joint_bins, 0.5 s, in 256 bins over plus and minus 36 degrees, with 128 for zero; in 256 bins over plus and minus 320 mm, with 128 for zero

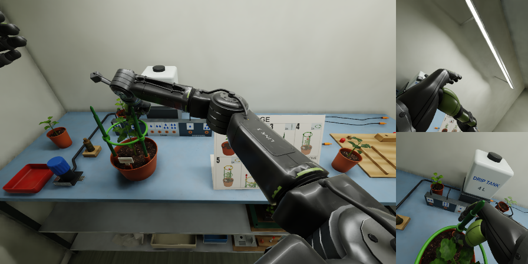R joints 89 14 -81 59 53 -79 94, 693 -81 1048, 14 30 -94, 76 -65 -9, 30, tips 13 23 125, 21 68 125, 5 67 126, -10 40 66, -22 39 60. L joints 53 17 2 117 92 -66 66, 400 76 1380, -33 -94 7, -90 29 -34, 96, tips 15 12 123, 21 -106 124, 4 -106 125, -13 -107 122, -28 -104 102. Torso joints 447. Base. Head -30 40. Camera 98 -42 1425, 66 -38 -64, -50 -87 0

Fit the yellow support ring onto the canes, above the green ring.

135 128 124 127 135 127 127 77 128 128 128 128 128 128 128 128 128 128 128 128 128 128 128 128 129 128 128 128 128 128 255 128 128 128 128 128 128 128 128 128 128 128 128 128 128 128 128 128 128 128 128 128
